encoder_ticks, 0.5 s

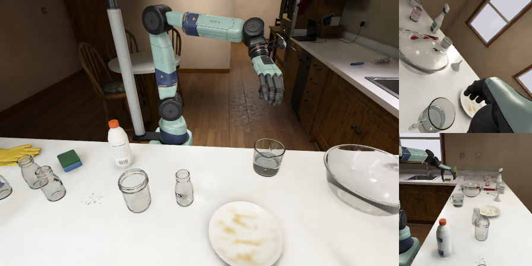R joints -13 -1 -28 97 -46 61 65, 434 -244 252, 1 -21 -98, 38 -90 20, 78, tips 15 1 124, 21 94 126, 4 94 125, -12 94 122, -28 95 107. Camera 291 -930 554, -12 83 -55, 99 12 -3
1903,2032,1724,3151,1526,2744,2788,78,15,1,124,21,94,126,4,94,125,-12,94,122,-28,95,107

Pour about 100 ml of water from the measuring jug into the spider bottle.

1907,2210,1714,3099,1503,2838,3074,78,15,0,124,21,93,125,4,94,125,-13,94,122,-27,95,107
